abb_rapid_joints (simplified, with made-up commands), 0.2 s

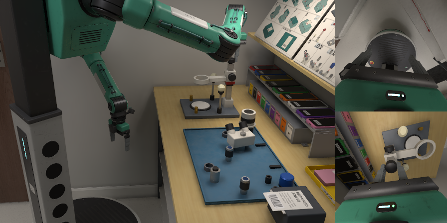R joints 62 28 -56 72 60 -99 161, 717 -239 1058, 1 0 -100, -79 62 -1, 32. L joints 38 18 -115 88 32 -60 99, 269 46 652, 0 0 -100, 0 -100 0, 110. Torso joints 811. Base. Camera -518 -1132 1494, 62 66 -43, 73 -68 2
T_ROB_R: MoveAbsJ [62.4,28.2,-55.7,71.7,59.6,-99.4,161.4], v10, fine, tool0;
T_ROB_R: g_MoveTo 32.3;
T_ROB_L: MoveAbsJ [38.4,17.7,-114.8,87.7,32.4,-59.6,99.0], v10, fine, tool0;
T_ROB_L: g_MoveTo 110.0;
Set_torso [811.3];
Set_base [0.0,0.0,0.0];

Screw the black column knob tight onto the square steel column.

T_ROB_R: MoveAbsJ [62.5,28.1,-55.7,71.5,59.6,-99.4,161.4], v10, fine, tool0;
T_ROB_R: g_MoveTo 47.3;
